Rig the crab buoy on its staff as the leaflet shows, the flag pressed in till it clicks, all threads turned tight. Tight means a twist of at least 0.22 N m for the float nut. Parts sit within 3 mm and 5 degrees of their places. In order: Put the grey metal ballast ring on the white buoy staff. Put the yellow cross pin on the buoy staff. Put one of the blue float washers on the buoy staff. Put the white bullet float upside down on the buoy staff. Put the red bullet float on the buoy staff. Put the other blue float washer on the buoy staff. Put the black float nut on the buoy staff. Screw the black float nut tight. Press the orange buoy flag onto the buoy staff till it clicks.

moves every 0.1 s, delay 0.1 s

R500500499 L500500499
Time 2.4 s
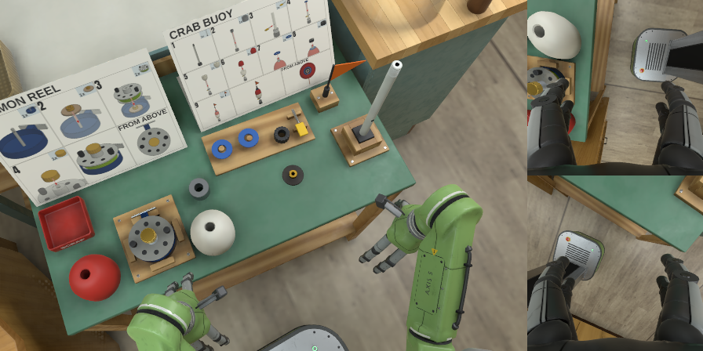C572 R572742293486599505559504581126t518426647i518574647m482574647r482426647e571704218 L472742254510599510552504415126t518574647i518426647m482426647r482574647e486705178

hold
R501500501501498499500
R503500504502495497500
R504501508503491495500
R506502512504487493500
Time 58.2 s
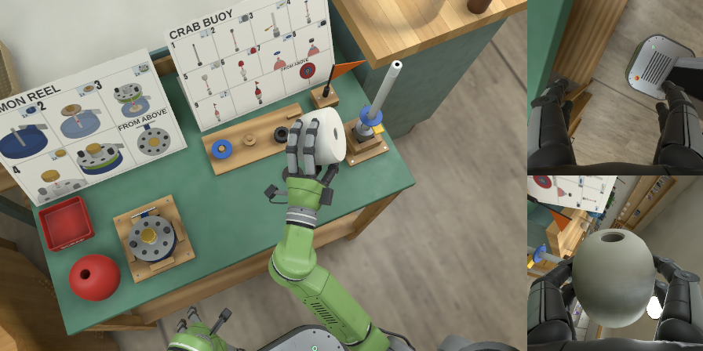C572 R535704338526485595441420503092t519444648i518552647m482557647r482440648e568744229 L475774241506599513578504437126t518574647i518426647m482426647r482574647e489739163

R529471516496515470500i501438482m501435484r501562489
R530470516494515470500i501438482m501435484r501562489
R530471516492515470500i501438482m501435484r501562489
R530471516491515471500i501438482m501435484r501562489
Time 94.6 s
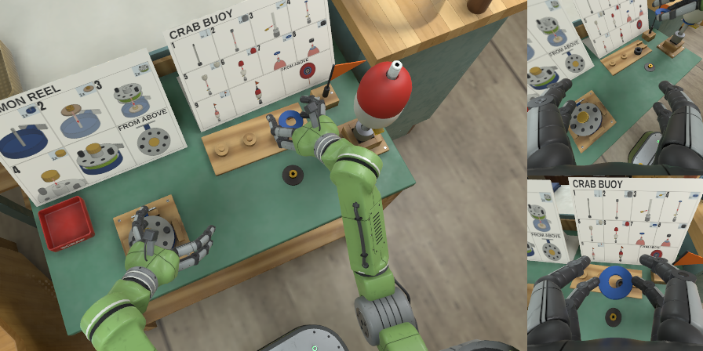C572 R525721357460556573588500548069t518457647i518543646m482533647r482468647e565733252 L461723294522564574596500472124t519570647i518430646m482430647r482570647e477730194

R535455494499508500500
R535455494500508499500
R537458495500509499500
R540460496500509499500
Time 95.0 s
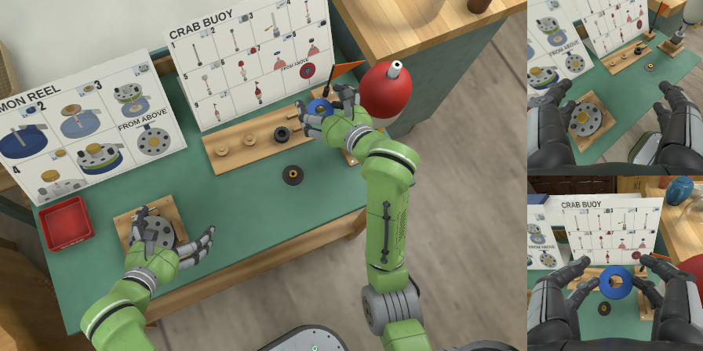C572 R540703355468556577592500538069t518457647i518543646m482533647r482468647e567726257 L461723294522564574596500472124t519570647i518430646m482430647r482570647e477730194

R543463498500510500500
R545467499500510500500
R547471500500510500500
R547474500500510500500e514482512
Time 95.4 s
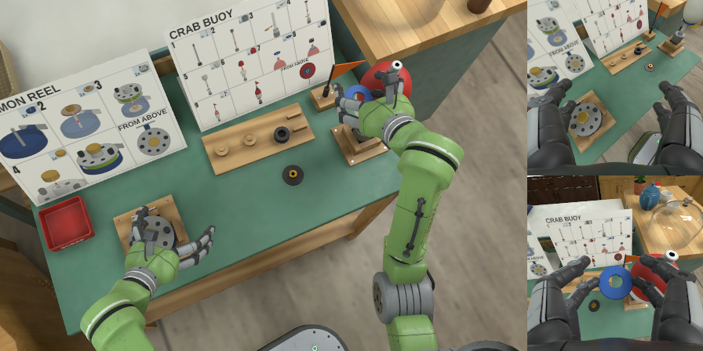C572 R556691355478556580596500527069t518457647i518543646m482533647r482468647e572718261 L461723294522564574596500472124t519570647i518430646m482430647r482570647e477730194

R542478501500509500500e512487513
R532484501500508499500e510490510
R518492500e505494505
Re501498501
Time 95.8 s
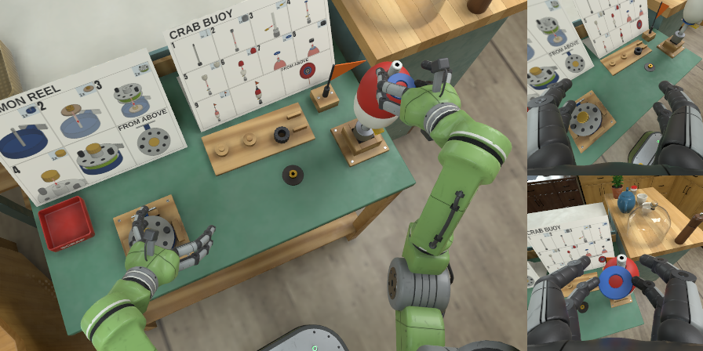C572 R573683356487556582599500515069t518457647i518543646m482533647r482468647e576714265 L461723294522564574596500472124t519570647i518430646m482430647r482570647e477730194

R500499498
hold
hold
hold
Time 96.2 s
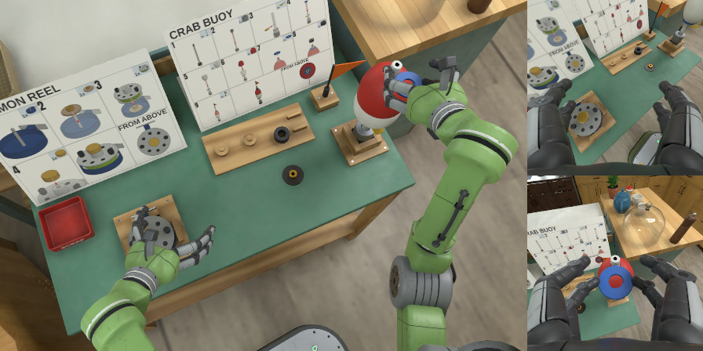C572 R573683355488556582599500515069t518457647i518543646m482533647r482468647e576714265 L461723294522564574596500472124t519570647i518430646m482430647r482570647e477730193

R498500513
R496501527
R494503533
R495504530
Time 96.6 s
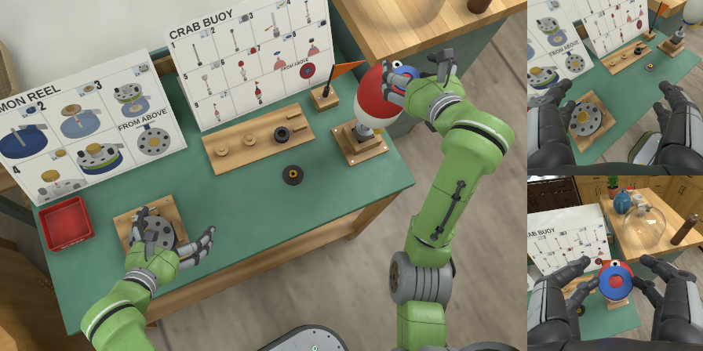C572 R571684364488557581599500515069t518457647i518543646m482533647r482468647e576712270 L461723294522564574596500472124t519570647i518430646m482430647r482570647e477730193

R497507519
R499509507
R499511500
R500510498
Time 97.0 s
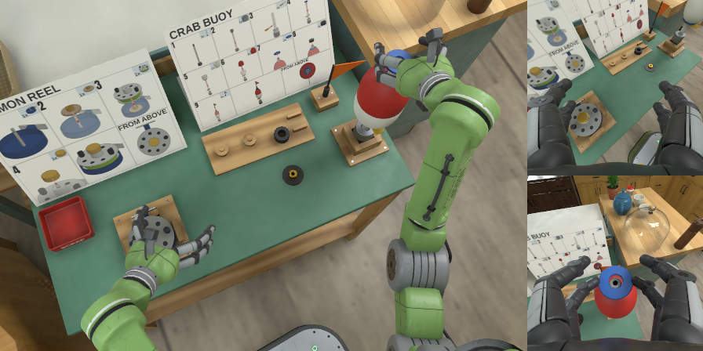C572 R571687370488556582599500515069t518457647i518543646m482533647r482468647e575713272 L461723294522564574596500472124t519570647i518430646m482430647r482570647e477730193

R499511498
R499511499
R500510500
R500510499
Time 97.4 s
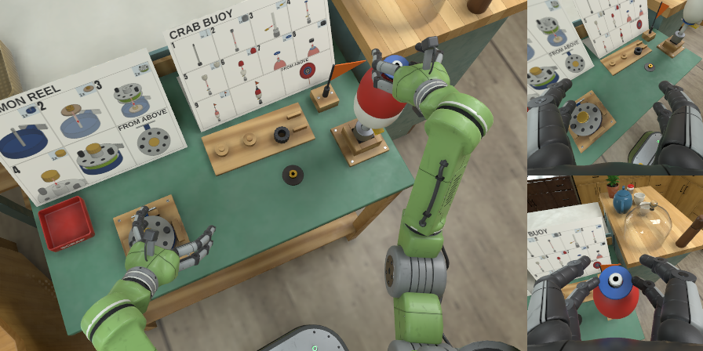C572 R570692370488556582599499515069t518457647i518543646m482533647r482468647e575717270 L461723294522564574596500472124t519570647i518430646m482430647r482570647e477730193

R500511498
R500510498
hold
R500501499
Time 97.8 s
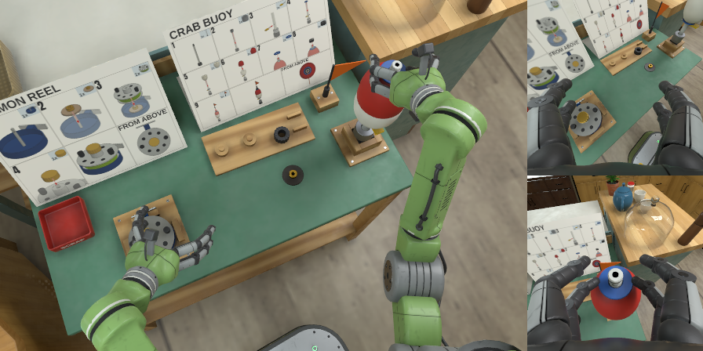C572 R570696370488556582599499515069t518457647i518543646m482533647r482468647e575719268 L461723294522564574596500472124t519570647i518430646m482430647r482570647e477730193

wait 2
R500499498m500484497r500516497
Rm500495499r500505499
Rm500501500r500499500
Rt500498500i500502500m500501500r500499500
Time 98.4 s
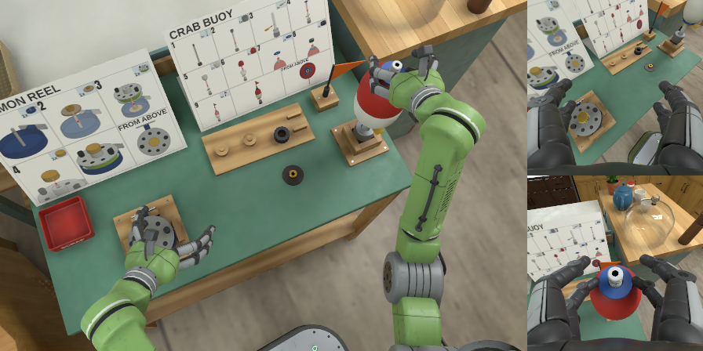C572 R570697370488556582599500515071t518457647i518544646m482535647r482466647e575719268 L461723294522564574596500472124t519570647i518430646m482430647r482570647e477730193

Rt500497500i500503500m500502500r500498500
Rt500496500i500504500m500502500r500498500
Rt500496500i500504500m500506500r500494500
Rt500498500i500502500m500510500r500490500
Rt500501500i500499500
Rt500502500
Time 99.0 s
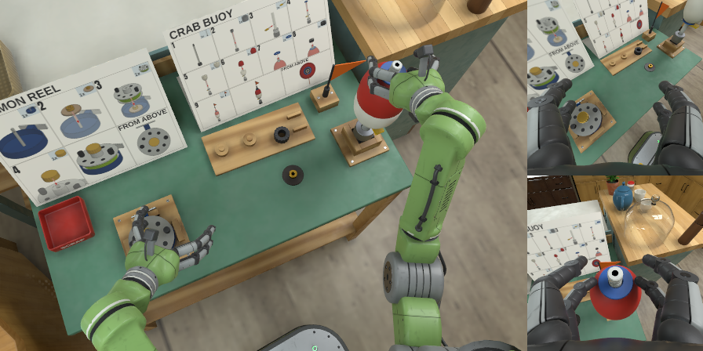C572 R570697370488556582599499515078t518453647i518547646m482543647r482458647e575719268 L461723294522564574596500472124t519570647i518430646m482430647r482570647e477730193

R500499496
R502497484
R503496470
R498498462500501500500
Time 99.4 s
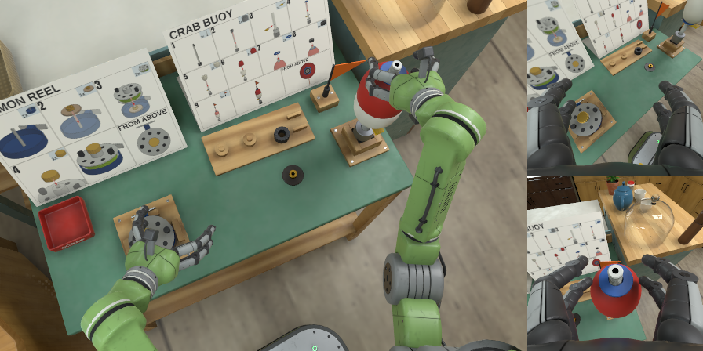C572 R571696365488556582599499515075t518455647i518546646m482545647r482456647e575720264 L461723294522564574596500472124t519570647i518430646m482430647r482570647e477730193

R491503461499503500500e493511475
R478511464499505500500e487515474
R468519468498506500500
R463527475498507500500
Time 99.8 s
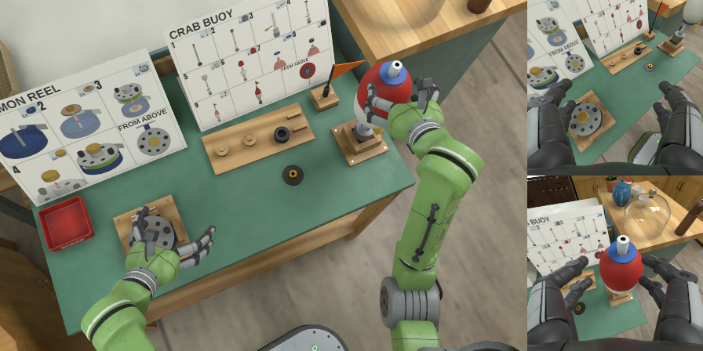C572 R564700350493556582600500509075t518455647i518546646m482545647r482456647e571727253 L461723294522564574596500472124t519570647i518430646m482430647r482570647e477730194

R462533482498507500500
R464539492499506500500
R467542500499505500500
R470544508499504501500
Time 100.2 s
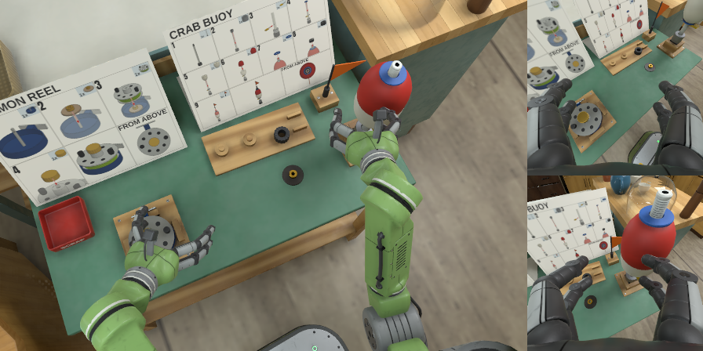C572 R551713346500558582600500500075t518455647i518546646m482545647r482456647e566734244 L461723294522564574596500472124t519570647i518430646m482430647r482570647e477730194

R471544513499504500500
R472543515500504500500
R473542516500504500500
R474542517500504501500
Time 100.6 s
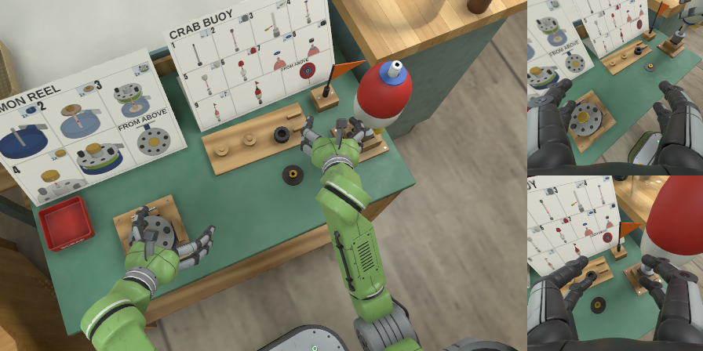C572 R539731352505559581600500494075t518455647i518546646m482545647r482456647e563738244 L461723294522564574596500472124t519570647i518430646m482430647r482570647e477730194

R474542518500503501500
R474543519500503500500
R474542520499503500500
R474542520499504501500
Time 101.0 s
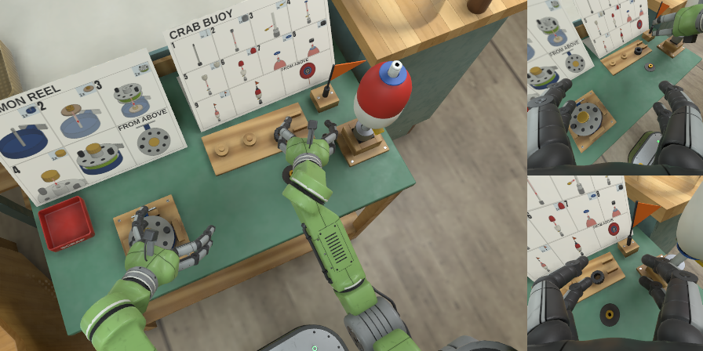C572 R528749360509559580599500489075t518455647i518546646m482545647r482456647e558739248 L461723294522564574596500472124t519570647i518430646m482430647r482570647e477730194

R475540520500503501500
R479534517500503501500
R484526513
R491514507
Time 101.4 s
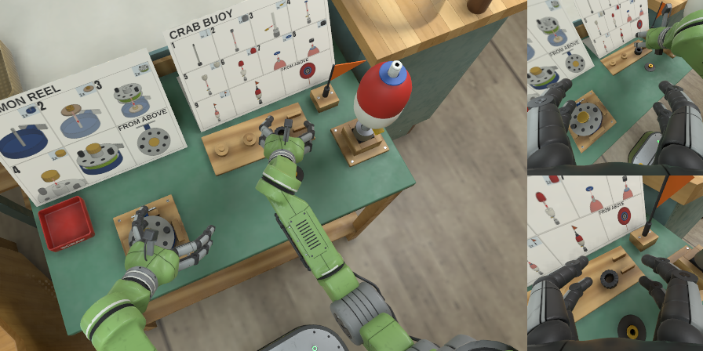C572 R518766368513560579599500484075t518455647i518546646m482545647r482456647e552739255 L461723294522564574596500472124t519570647i518430646m482430647r482570647e477730194

R497505502500500500500
R501499499
hold
hold
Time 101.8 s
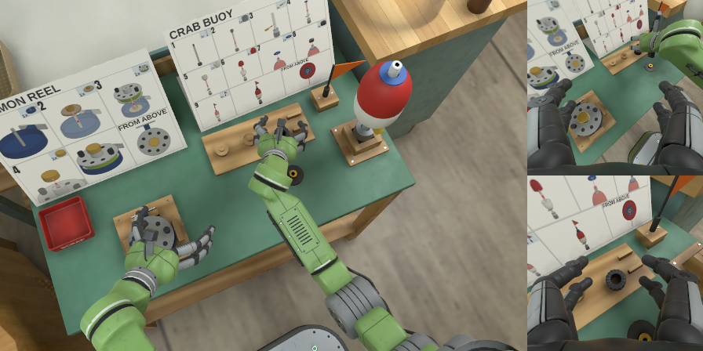C572 R517767369513560579599500484075t518455647i518546646m482545647r482456647e551739256 L461723294522564574596500472124t519570647i518430646m482430647r482570647e477730194

hold
R501504502t500505500i500494500m500495500r500505500
R502509505t500511500i500489500m500489500r500511500
R502511506t500511500i500488500m500488500
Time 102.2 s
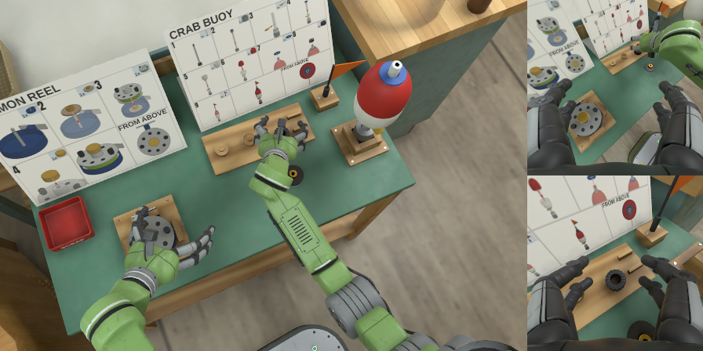C572 R517769370513560579599500484066t518459647i518541647m482541647r482460647e551739256 L461723294522564574596500472124t519570647i518430646m482430647r482570647e477730194

R501510506t500510499i500485498m500485498r500515498
R502512505t500501500i500499500m500499500r500502500
R502511504t500506499i500492499m500492499r500508499
R501512502t500499500i500503501m500503501r500497501
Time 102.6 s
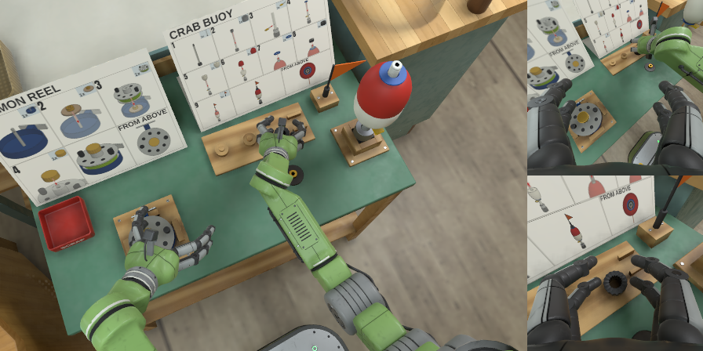C572 R518775373513560579599500484045t518469646i518530646m482530646r482470646e551739258 L461723294522564574596500472124t519570647i518430646m482430647r482570647e477730194

R501511500r500498500
R500506500
Rt500499500
R500499499
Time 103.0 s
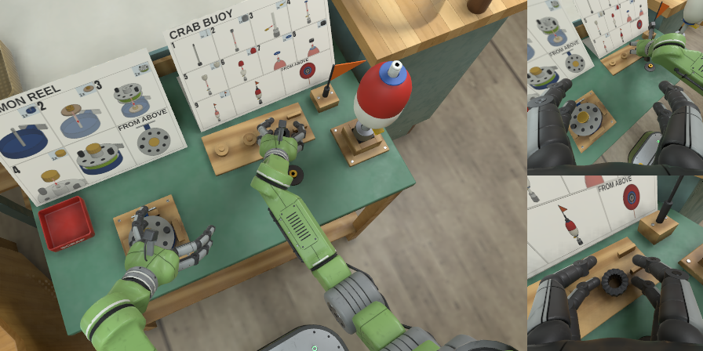C572 R518777373513560579599500484050t518467646i518533647m482533647r482467646e551739258 L461723294522564574596500472124t519570647i518430646m482430647r482570647e477730194

hold
Rm500492500r500510500
Rm500486500r500514500
Rm500479494r500521494
Rm500479493r500521493
Rm500479494r500521493
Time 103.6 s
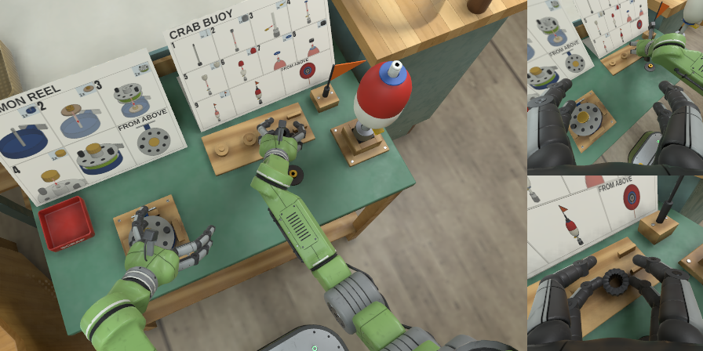C572 R518777373513560579599500484050t518467646i518533647m482527647r482474647e551739258 L461723294522564574596500472124t519570647i518430646m482430647r482570647e477730194

Rm500480495
hold
Rr500520494
hold
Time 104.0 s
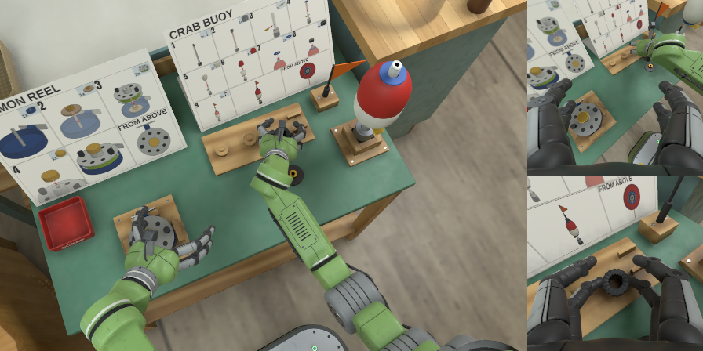C572 R518777373513560579599500484050t518467646i518533647m482527647r482474646e551739258 L461723294522564574596500472124t519570647i518430646m482430647r482570647e477730194

hold
R501498499e501500500 L501498499e501496499
R501493499e501495500 L501493499e501491499
R500486499e500488500 L501486499e500486501
R500479499e500484500 L500480499e499483503
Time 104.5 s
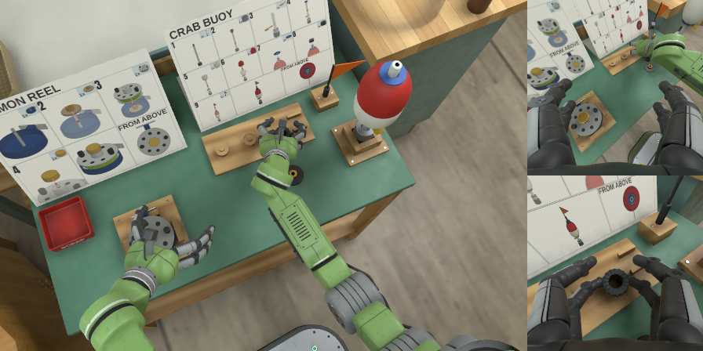C572 R518774373513560579599500484050t518467646i518533647m482527647r482474646e551737258 L461719294522564574596500472124t519570647i518430646m482430647r482570647e477727194

R500479499e500484500 L500480498e499483503
R501482499e500484500 L500482498e499484502
R501484500e500484501 L501483499e500484501
R500483500e500484501 L501483500e500484502
